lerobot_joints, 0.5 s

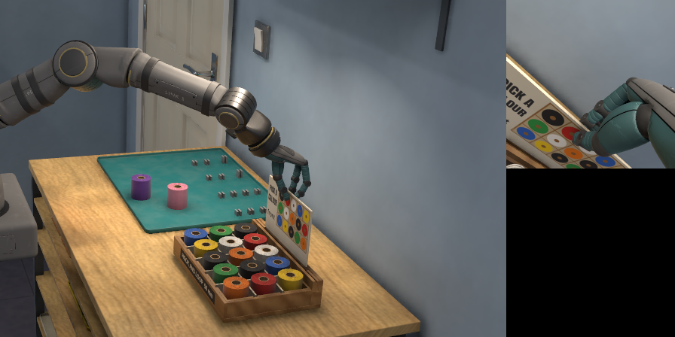R joints 14 50 -30 59 51 41 -49, 637 -272 178, 8 -9 -99, 99 -13 9, 0, tips 13 31 104, 18 42 106, 4 45 105. Torso joints 572. Base. Camera -81 -1637 803, 39 85 -35, 92 -40 7
{"j1.pos": 13.7, "j2.pos": 50.2, "j3.pos": -29.7, "j4.pos": 58.7, "j5.pos": 51.2, "j6.pos": 40.6, "j7.pos": -49.2, "grip.pos": 0, "thumb_x.pos": 12.9, "thumb_y.pos": 31.0, "thumb_z.pos": 104.5, "index_x.pos": 17.8, "index_y.pos": 42.5, "index_z.pos": 105.5, "middle_x.pos": 3.5, "middle_y.pos": 45.0, "middle_z.pos": 104.5, "t1.pos": 572.5, "forward.pos": 0.0, "left.pos": 0.0, "turn_left.pos": 0.0}

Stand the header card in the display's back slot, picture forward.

{"j1.pos": 14.3, "j2.pos": 50.7, "j3.pos": -28.4, "j4.pos": 59.2, "j5.pos": 51.9, "j6.pos": 39.8, "j7.pos": -51.1, "grip.pos": 0, "thumb_x.pos": 13.0, "thumb_y.pos": 35.9, "thumb_z.pos": 102.5, "index_x.pos": 17.8, "index_y.pos": 42.5, "index_z.pos": 105.2, "middle_x.pos": 3.6, "middle_y.pos": 43.6, "middle_z.pos": 103.9, "t1.pos": 572.5, "forward.pos": 0.0, "left.pos": -0.1, "turn_left.pos": 0.0}
